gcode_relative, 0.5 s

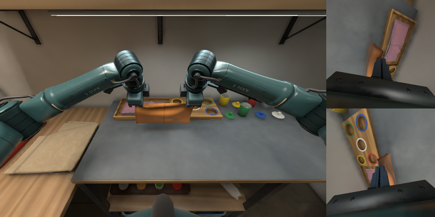R 540 -105 175, 43 -2 -90, -90 0 -43, 2. L 543 94 174, 43 1 -90, 90 0 43, 2. Base. Head 0 38. Camera 116 1 481, 79 0 -61, 0 -100 0

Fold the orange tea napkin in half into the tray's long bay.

T1 G91 G1 X0.0 Y0.0 Z0.0 A0.0 B0.0 C0.0 S0.0
T2 G91 G1 X0.0 Y0.0 Z0.0 A0.0 B0.0 C0.0 S0.0
M100 (base) 0.0 33.0 0.1
